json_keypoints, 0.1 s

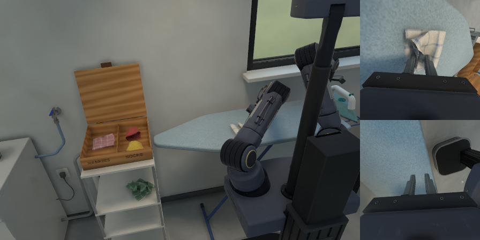R 389 -369 1041, 0 9 -100, -97 25 2, 22. L 490 -40 906, -8 55 -83, -12 82 56, 22. Base. Camera -654 527 1745, 84 -13 -53, -20 -98 -7
{"right": {"points": [388.4, -379.5, 1161.0, 408.9, -373.9, 1041.0, 368.5, -363.4, 1041.9]}, "left": {"points": [499.5, -106.8, 1005.2, 487.5, -23.0, 917.6, 492.6, -57.6, 893.9]}, "base": [0.0, 0.0, 0.000]}

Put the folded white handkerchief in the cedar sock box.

{"left": {"points": [499.9, -105.2, 1006.3, 487.9, -23.7, 916.5, 493.0, -59.0, 893.8]}, "base": [0.1, -0.1, 0.000]}
